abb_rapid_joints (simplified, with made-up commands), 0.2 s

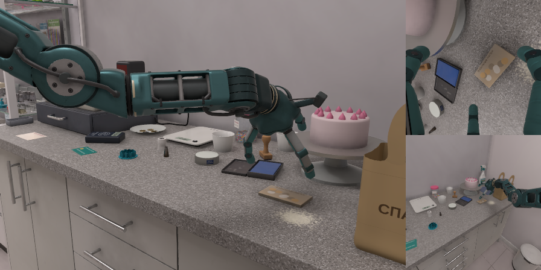R joints 0 51 41 65 -42 110, 777 122 109, 44 36 -82, -64 -52 -57, 143, tips 0 -80 152, 69 40 152, -69 40 152. Torso joints 752. Camera 467 -578 332, 17 95 -24, 98 -18 0
MoveAbsJ [-0.3,50.9,40.5,64.8,-41.6,110.2], v10, fine, tool0;
g_MoveTo 143.4;
Set_thumb [0.0,-79.9,152.3];
Set_index [69.4,40.1,152.0];
Set_middle [-69.1,39.9,152.2];
Set_torso [751.8];

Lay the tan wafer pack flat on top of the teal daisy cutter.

MoveAbsJ [-0.4,52.6,36.4,69.1,-40.9,105.4], v100, fine, tool0;
g_MoveTo 143.8;
Set_thumb [0.0,-79.5,152.2];
Set_index [69.2,40.6,151.9];
Set_middle [-69.7,40.2,152.9];
